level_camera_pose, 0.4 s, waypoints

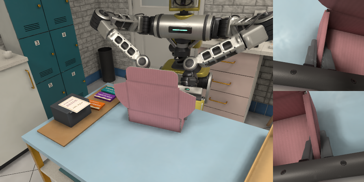R -37 515 723, -21 83 -51, -92 0 39, 9. L 154 499 636, -24 80 -55, -92 0 40, 8. Base. Camera 534, -3 50 86, 100 6 0
R491629431479583449408500539009 L539625409476580445408500540008 B500500500

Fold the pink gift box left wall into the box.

R490632431478582447408500539006 L539631408476581447408500540007
